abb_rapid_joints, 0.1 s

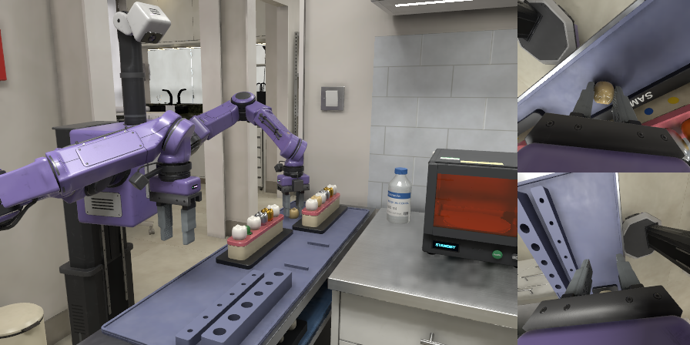R joints 150 91 50 140 -28 -130 19, 320 -301 138, 0 0 -100, -98 18 0, 45. L joints 134 57 37 118 -53 -80 15, 445 269 27, 0 0 -100, 82 57 0, 35. Torso joints 749. Base. Camera 716 -1052 445, -28 94 -21, 96 28 -1
T_ROB_R: MoveAbsJ [150.2,90.6,50.0,140.1,-27.6,-130.0,18.9], vmax, fine, tool0;
T_ROB_R: g_MoveTo 45.0;
T_ROB_L: MoveAbsJ [133.5,57.0,37.0,117.7,-53.2,-80.0,14.6], vmax, fine, tool0;
T_ROB_L: g_MoveTo 34.9;
Set_torso [748.8];
Set_base [0.0,0.0,0.0];

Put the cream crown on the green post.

T_ROB_R: MoveAbsJ [150.1,90.6,49.9,140.2,-27.9,-129.9,18.8], vmax, fine, tool0;
T_ROB_L: MoveAbsJ [132.6,57.5,38.2,117.7,-53.4,-80.9,15.1], vmax, fine, tool0;
T_ROB_L: g_MoveTo 24.9;
